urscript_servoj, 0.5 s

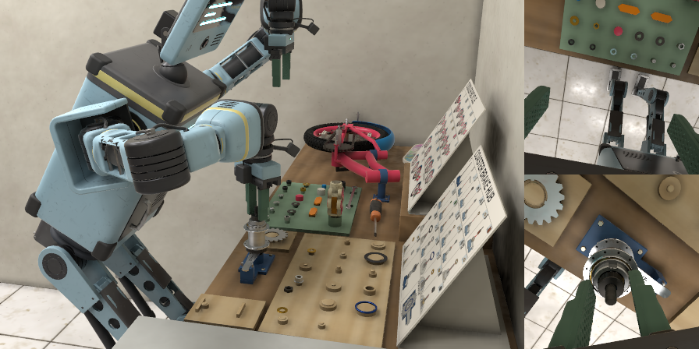R joints 134 51 -93 129 -78 91 -152, 392 -195 129, 0 1 -100, 76 -65 -1, 32. L joints 157 47 -79 113 -49 112 -103, 354 213 354, 0 0 -100, 0 -100 0, 110. Torso joints 363. Base. Camera 715 -1389 627, -24 92 -32, 97 25 -1
servoj([2.3319, 0.8841, -1.6156, 2.2451, -1.3650, 1.5806, -2.6453]) # right
rq_move(180) # right
servoj([2.7414, 0.8252, -1.3811, 1.9679, -0.8637, 1.9615, -1.8060]) # left
rq_move(0) # left
set_torso([0.363])
set_base([0.000, 0.000, 0.0000])

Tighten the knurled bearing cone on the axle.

servoj([2.3330, 0.8871, -1.6173, 2.2450, -1.3642, 1.5785, -2.5391]) # right
rq_move(255) # right
servoj([2.7411, 0.8241, -1.3814, 1.9674, -0.8641, 1.9613, -1.8058]) # left
